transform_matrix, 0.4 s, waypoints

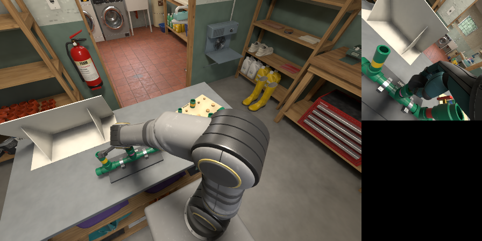R 410 168 978, 1 1 -100, 100 -2 1, 16, tips 12 24 104, 20 52 105, 5 53 105. Base. Camera 8 123 1512, 58 -30 -75, -46 -89 0
matrix: 0.019 1.000 0.014 0.410 1.000 -0.020 0.011 0.168 0.012 0.013 -1.000 0.978; gripper: 0.016; thumb: 0.012 0.024 0.104; index: 0.020 0.052 0.105; middle: 0.005 0.053 0.105
base: 0.000 0.000 0.000

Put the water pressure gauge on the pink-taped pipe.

matrix: 0.020 1.000 0.012 0.410 1.000 -0.020 0.010 0.167 0.010 0.012 -1.000 0.984; gripper: 0.023; thumb: 0.012 0.019 0.105; index: 0.020 0.058 0.105; middle: 0.005 0.058 0.105
